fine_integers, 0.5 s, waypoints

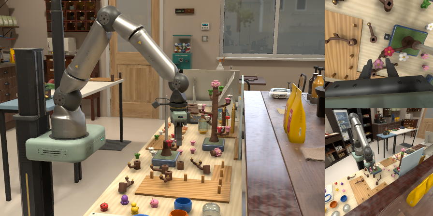R 519 -62 123, 0 0 -100, -31 95 0, 35. Camera 740 -1423 526, -20 96 -19, 98 20 0
51899,-6175,12341,-4928,31024,-72,3500

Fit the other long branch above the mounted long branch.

51904,-6168,13960,-4969,31053,-1,3374
